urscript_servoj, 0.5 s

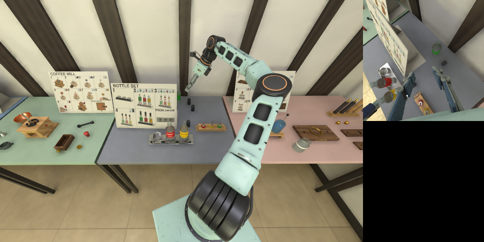R joints 62 73 87 66 123 -76 -41, 653 -213 256, 29 30 -91, 69 -72 -1, 55. Torso joints 375. Base. Camera -7 106 731, 63 -25 -74, -37 -93 0
servoj([1.0850, 1.2727, 1.5208, 1.1543, 2.1514, -1.3229, -0.7154])
rq_move(153)
set_torso([0.375])
set_base([0.000, 0.000, 0.0000])

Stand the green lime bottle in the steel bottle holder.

servoj([0.8469, 1.3694, 1.4332, 0.8107, 2.0863, -1.1868, -0.6105])
rq_move(147)
